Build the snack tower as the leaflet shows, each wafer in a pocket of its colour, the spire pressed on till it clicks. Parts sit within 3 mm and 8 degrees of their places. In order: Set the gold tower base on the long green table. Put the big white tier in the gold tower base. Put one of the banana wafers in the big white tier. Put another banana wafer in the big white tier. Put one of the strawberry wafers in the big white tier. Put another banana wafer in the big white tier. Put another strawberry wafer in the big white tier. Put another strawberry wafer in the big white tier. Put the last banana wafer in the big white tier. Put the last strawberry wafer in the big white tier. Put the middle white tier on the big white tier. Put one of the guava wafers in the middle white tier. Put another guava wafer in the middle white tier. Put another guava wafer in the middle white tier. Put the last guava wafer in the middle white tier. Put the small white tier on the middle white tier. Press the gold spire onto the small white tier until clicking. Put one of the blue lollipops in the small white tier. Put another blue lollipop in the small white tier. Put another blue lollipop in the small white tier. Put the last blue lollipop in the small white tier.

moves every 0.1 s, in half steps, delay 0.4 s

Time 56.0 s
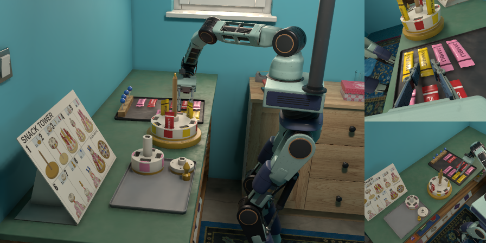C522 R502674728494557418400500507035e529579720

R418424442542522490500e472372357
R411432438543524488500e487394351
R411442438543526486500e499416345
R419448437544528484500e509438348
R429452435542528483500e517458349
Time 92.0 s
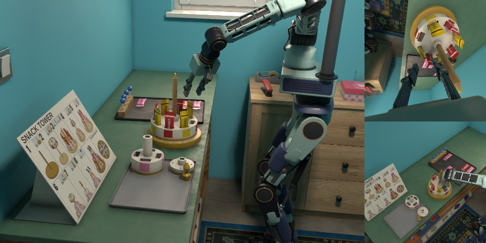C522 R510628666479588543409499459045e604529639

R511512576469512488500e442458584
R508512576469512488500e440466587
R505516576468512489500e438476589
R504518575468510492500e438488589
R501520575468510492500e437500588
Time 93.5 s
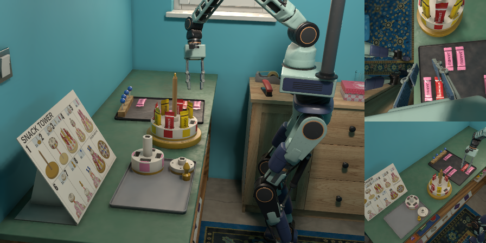C522 R513644729505589455400500491045e554524711

R478548585469512500500
R477546579469512500500
R479540568469512503500
R486528546477510502500
R495514519490506502500
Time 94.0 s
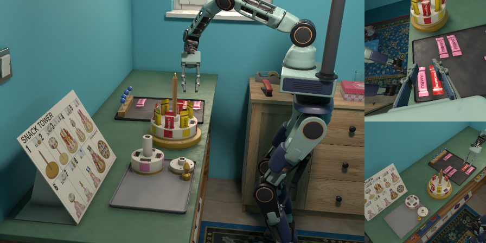C522 R508656752500570429400501501045e547553744

hold
hold
hold
R497530503500500500497
R497558507
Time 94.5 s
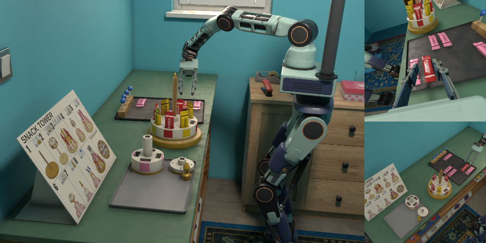C522 R506662762494557418400500507045e551572761

R498560506
R499540502
R498520499
hold
hold
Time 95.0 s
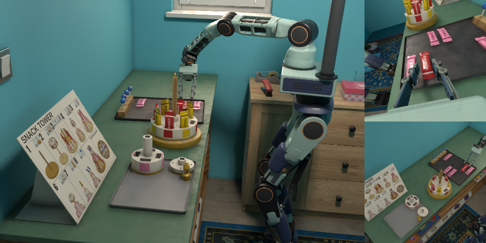C522 R505672763495557418400500507042e553582763

R502500501500500500489
hold
hold
hold
hold
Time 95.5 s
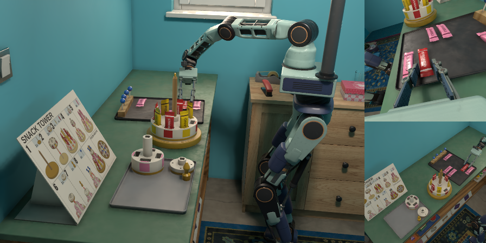C522 R505674763494557418400500507040e553584763

hold
R503468497503498500500
R509436489503492500500
R525426472507484501500e472408452
R545432451508476499500e470400432
R553440437510472498500
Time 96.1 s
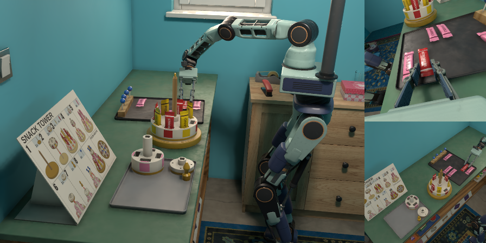C522 R505672763494557418400500507035e553581763

R558448434510470498500
R558454431511470499500
R555456426513470500500
R552458423513468503500
R548460421515466504500
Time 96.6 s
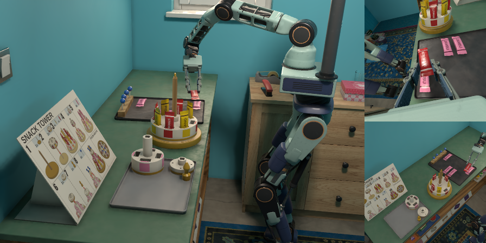C522 R517654750510564424401499487035e547554746

R541464420516466505500
R533468421516468505500e531434404
R526470420518468507500
R519472423518470509500
R513474426517472511500
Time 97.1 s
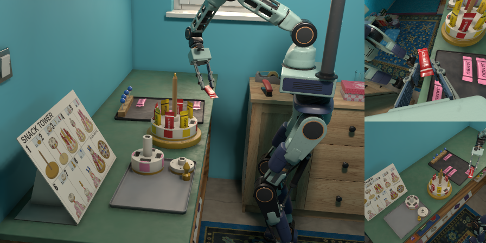C522 R530643729526575439409499460035e551530722

R508476429516472513500
R501478429517474514500
R495480429517476517500
R491482431517476517500
R487482436518476519500e556472450
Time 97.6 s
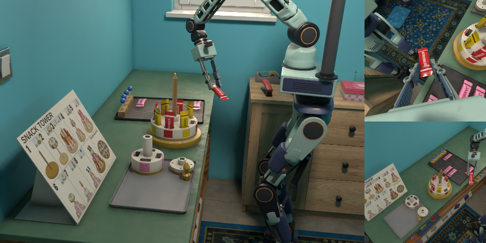C522 R535636708532586461424500435035e564514700

R483484438516478521500
R482486437515480523500
R478488441516480525500
R477490443516480525500
R476492444514482527500
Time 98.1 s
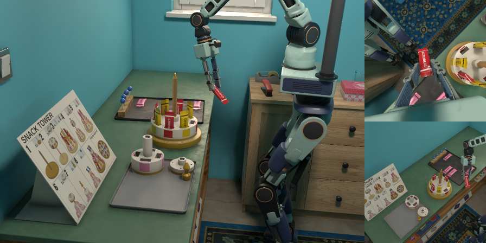C522 R532631690522596484440500420035e580505686

R472492446513484528500
R472494449513486528500
R472498452513486528500
R472500455512486530500
R471500456512486530500
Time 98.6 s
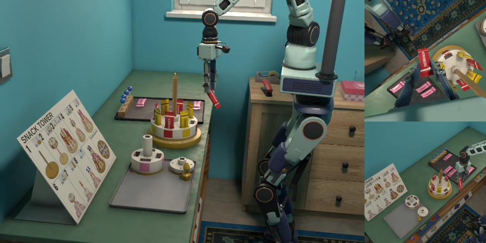C522 R526628674499600500456500410035e593501678

R471504459510488532500
R475508461510488532500
R479512465509488533500
R481516472509490533500
R488524483509492528500
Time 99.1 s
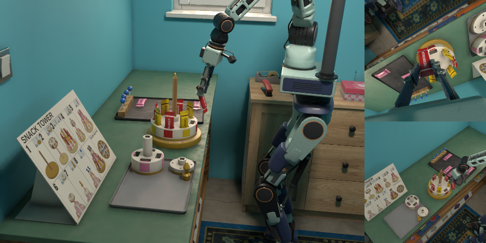C522 R517628661471595510468500405035e602503667

R493530492506494521500
R497522500501496511500
R500508500
R500500500500500500500
hold
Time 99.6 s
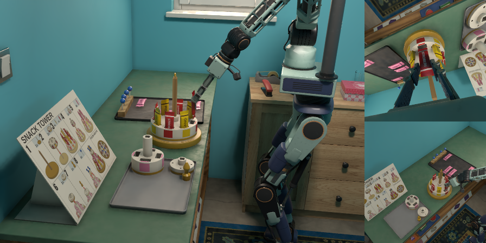C522 R513633655446583514476500403035e613513650

R500500500
hold
hold
hold
R502500501
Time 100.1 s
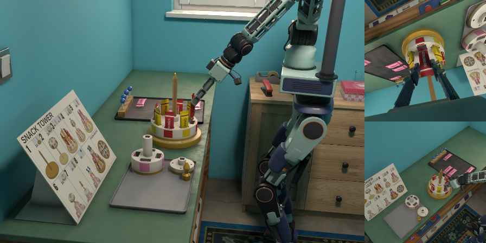C522 R513634655444582513477500403035e613514649

hold
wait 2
R499506502
R499514502
R500518500
R500520500
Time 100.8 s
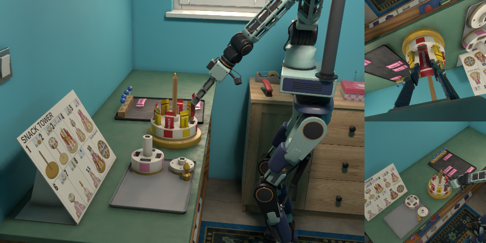C522 R513634655445582513477500403035e613514649

R502528501
R500536500
R500538500
R500534500
R502528501
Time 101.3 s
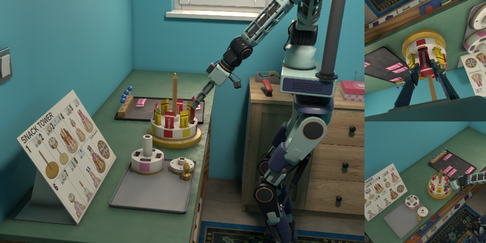C522 R513640656444582513477500403035e610517646

R500518500
R500510500
R500506500
hold
hold
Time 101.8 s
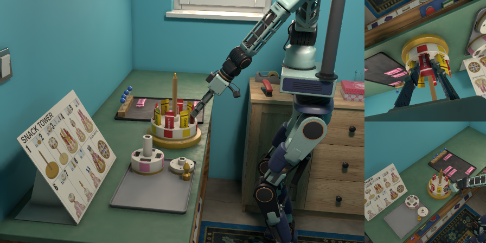C522 R513648656444582513477500403035e607522643

R500502500
R500500500500500500510
hold
hold
hold
R501496498
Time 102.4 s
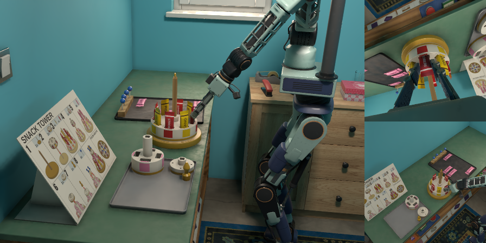C522 R513649655444582513477500403035e607523642

R510474498
R515448497500498500509
R518432491501492498500
R511432480500484497500
R492446465500476497500
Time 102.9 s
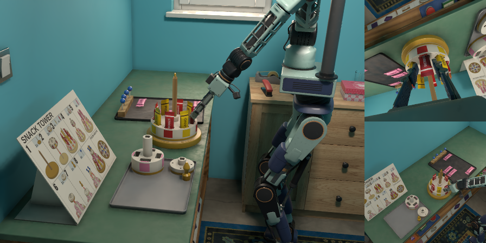C522 R513648655444582513477500403045e609521643

R472464452500470497500
R461478443500464497500
R460488445500464497500
R458492443500464497500
R457496445500464497500
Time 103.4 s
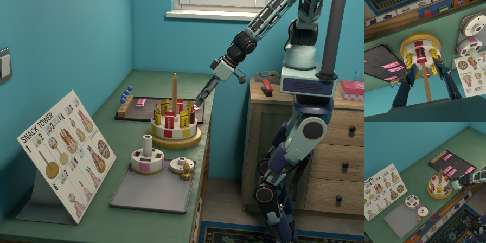C522 R515632649444583505492500400054e611508656

R457500448500464497500
R459502449498466499500
R459504449498464499500
R461508450500464497500
R458508450500464497500
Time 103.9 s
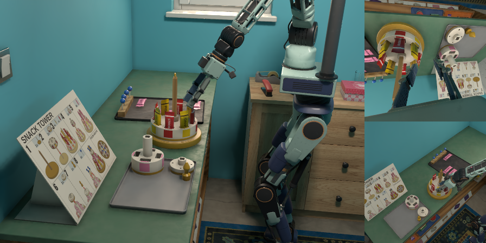C522 R503629634448585487526501403054e593506667

R459508449500464497500
R458510450500464497500
R456512449500464497500
R455514448500464497500
R456514446500464497500
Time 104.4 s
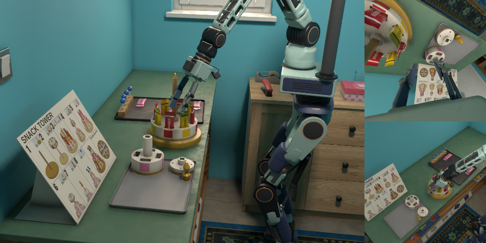C522 R492631620457586472556501417054e573513678

R453514447501466498500
R453516447501466498500
R458516450501466498500
R463514460500470500500
R478506477499482502500
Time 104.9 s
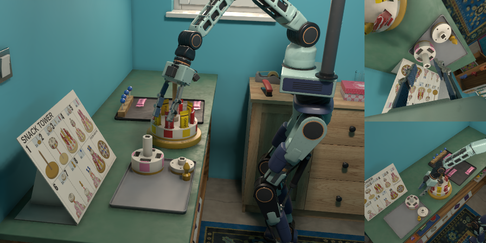C522 R479634605472588461581500441054e554532684

hold
hold
R500500500
hold
hold
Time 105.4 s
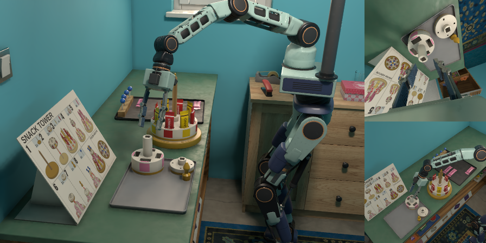C522 R470637595483589457593500463054e547550680

hold
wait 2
R495524496
R489546494
R489554494
R494540495
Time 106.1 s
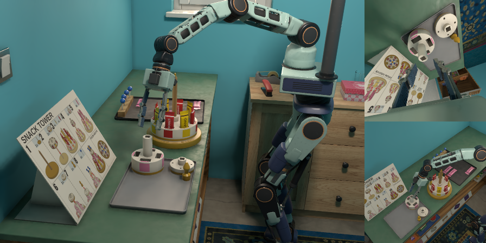C522 R470637595482588457593500463054e547550680

R498534496
R497528497
R500518500
R500504500
hold
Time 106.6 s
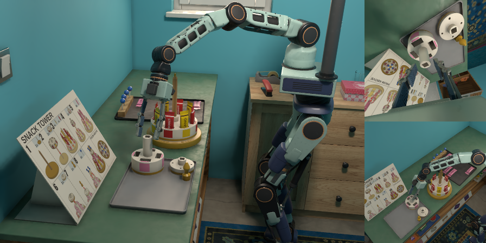C522 R469648594483588457593500463054e545559677

R500500500500500500468
hold
hold
hold
hold
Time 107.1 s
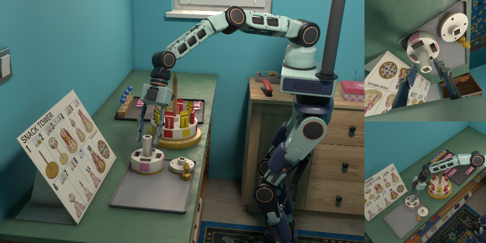C522 R468651594482588457593500463054e545561677

hold
hold
hold
R502466501
R502430507
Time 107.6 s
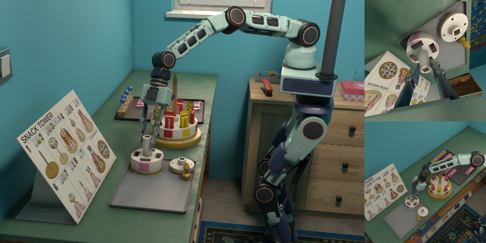C522 R468651594482588457593500463033e545561677

R507394523500502500500
R514384540
R517376552498502499500
R521382560498502499500
R523388567501502498500
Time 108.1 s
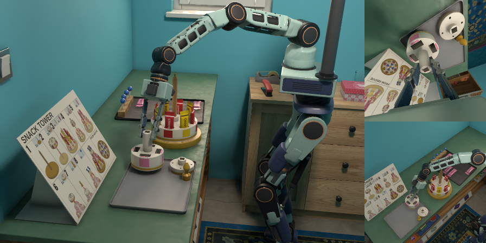C522 R469641595482588457593500462033e546550680

R525390571501502498500
R525394574500504500500
R527398581
R529402585501502498500
R531408592500504497500
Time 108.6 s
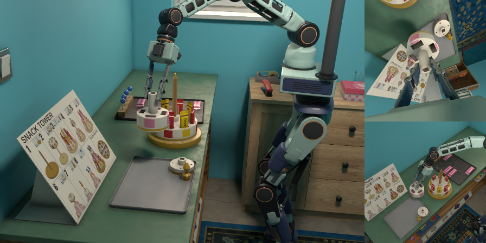C522 R474609611481588457592500460033e556524696

R533418599
R535428606500504500500
R536448611501504498500
R538470613501504498500
R527510584
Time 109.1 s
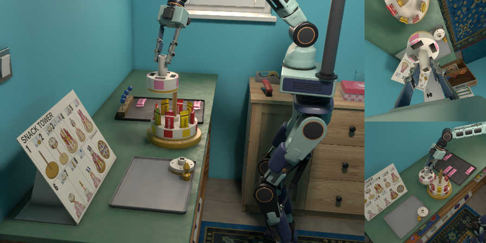C522 R482582634479588457590500456033e572506712

R515540548
R505534517
R501512506
hold
hold
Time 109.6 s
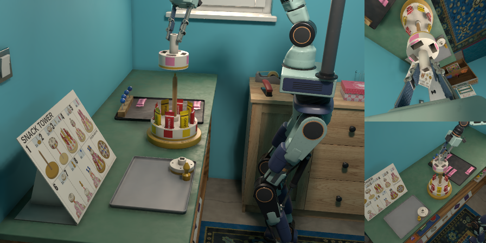C522 R491576660478588458589500453033e586498722

R500500500
R500504500
R500508500
R499510502
R500510503
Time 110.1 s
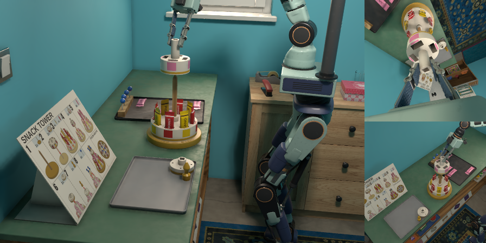C522 R491579661478588458589500454033e586498722

R502510501
R502508501
R500508500
R500510500
R500510500
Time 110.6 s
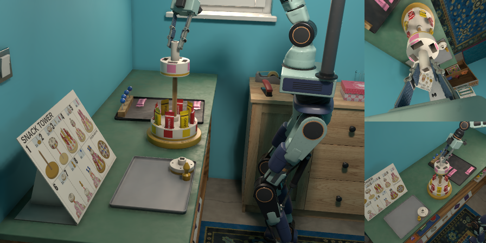C522 R491582662478588458589500454033e586498722

R500508500
R500508500
R500510500
R502510501
R502508501
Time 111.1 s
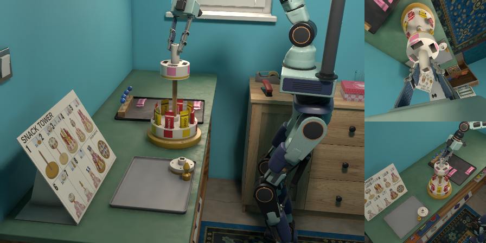C522 R491584662478588458589500454033e585499723

R500504500500502500500
hold
hold
hold
hold
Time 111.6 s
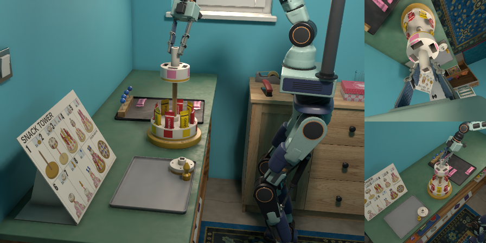C522 R491587662478588458588500453033e584499723

R500532500
R500568500
R499586502
R499584502
R500584500
R500586500
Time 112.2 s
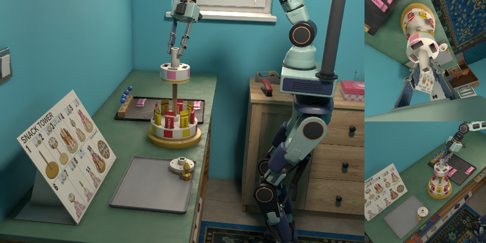C522 R491592662478588458588500453033e581501724

R499584502
R499574502
R499554502
R499532502
R499512502
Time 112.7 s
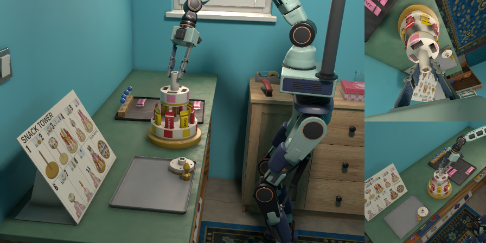C522 R491616661478588458588500453033e571508726

hold
hold
R499500502500500500521
hold
hold
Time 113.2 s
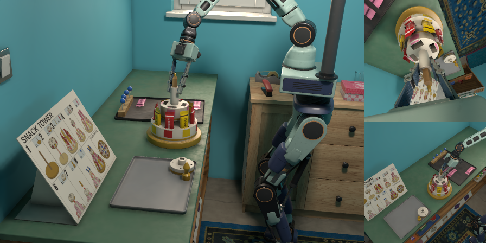C522 R491627662478588458588500453033e567512726

hold
hold
hold
R507490511
R516472528
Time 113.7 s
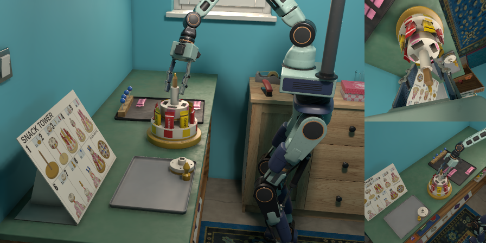C522 R491627662478588458588500453054e567512726

R524458547504506498491
R528458558509520495500
R523474567517540485500
R514500575524560476500
R504522575527572470500
R498534573525578466500
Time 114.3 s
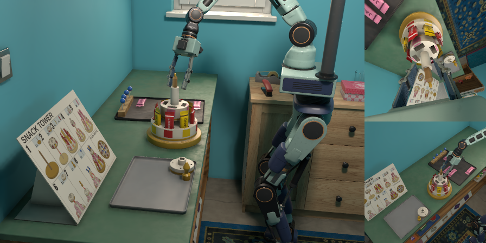C522 R495620669477589461586500450047e576504727

R495540570520578462500
R494546565515578459500
R493550559510578456500
R493550556504578457500
R493550553497576459500
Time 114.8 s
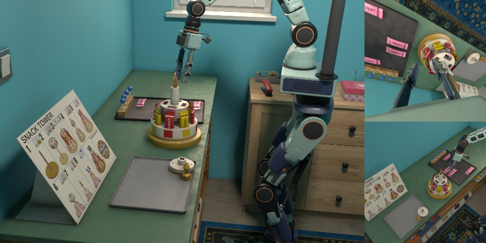C522 R498623689487599492541498409045e574504711

R491552552489578460500
R490552551483578463500
R489552548478576467500
R489552548473576470500
R487556548467576474500
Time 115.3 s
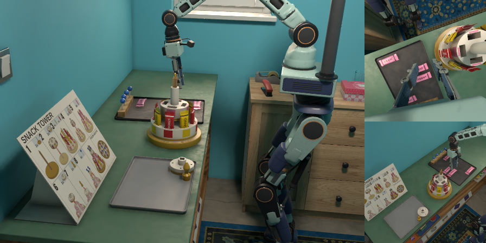C522 R496636705525596491467499406045e552527715

R484556549464576481500
R483558550462576487500
R484552546462572493500
R484544539466564498500
R488530524476546501500
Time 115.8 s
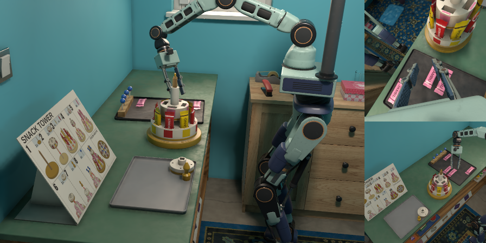C522 R492651718530579446412501453045e545552739

R494512511489522501500
hold
hold
hold
R499532502502500501497
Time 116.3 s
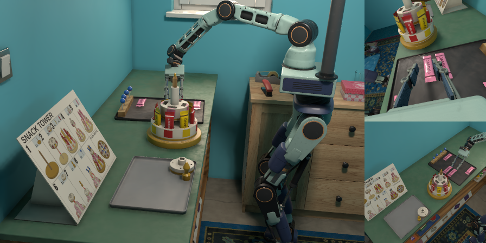C522 R489662728495557418400500506045e551563759

R499560504
R500560503
R500540500
R501522498
hold
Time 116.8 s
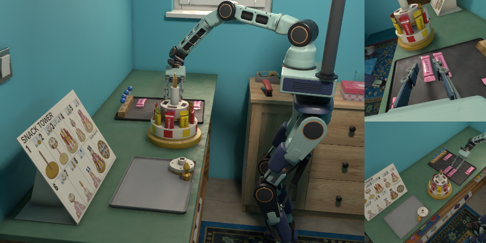C522 R489667728494557418400500507042e551568759

hold
R499500502500500500490
hold
R500500500
hold
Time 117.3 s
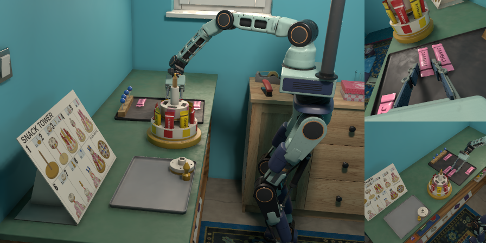C522 R489674729494557418400500507042e550573759

hold
hold
R501468498504498498500
R505434494510492500500
R518406478523480500500
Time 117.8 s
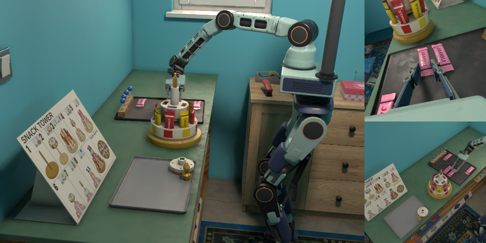C522 R489674729494557418400500507035e550574759

R533396462534470499500
R541396453540464501500
R544400446540460504500
R542408441541460507500
R541416440541460510500
